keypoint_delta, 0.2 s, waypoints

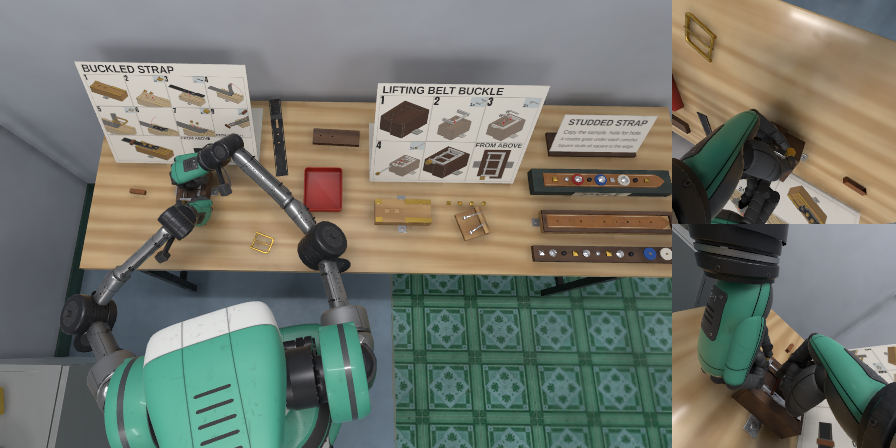R -397 1084 421, -25 97 -5, -95 -25 -19, 0, tips 21 44 80, 17 51 125, 6 43 74, -10 40 66, -22 39 60. L -407 1099 378, -59 52 62, -66 -76 1, 4, tips 15 -32 124, 16 -57 125, 6 -44 73, -10 -40 66, -21 -39 59. Base. Camera 1149, 1 96 28, 100 -1 0

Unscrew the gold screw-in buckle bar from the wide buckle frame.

R500502503500499497500499497t500500500i499503500m500500501r500500500l500499500 L500501500504504501498497501t503472489i504522489m500500497r500500497l501500497 B500500501
